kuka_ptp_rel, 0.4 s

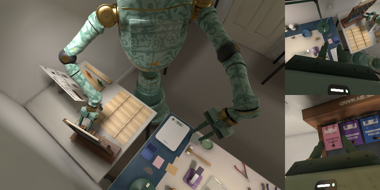R joints 33 58 -89 84 146 67 -68, 406 -494 113, 64 -49 -59, 61 79 0, 62. L joints 84 13 -58 37 121 -98 154, 643 98 482, 14 -57 -81, -97 -23 0, 30. Torso joints 530. Base. Camera 817 -158 1156, -50 6 -87, 12 99 0

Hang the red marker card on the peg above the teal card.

R: PTP_REL {A1 -0.33, A2 0.90, A3 -0.23, A4 2.34, A5 -1.08, A6 1.90, A7 -0.62}
L: PTP_REL {A1 -0.04, A2 0.09, A3 -0.01, A4 0.20, A5 0.01, A6 0.00, A7 0.09}
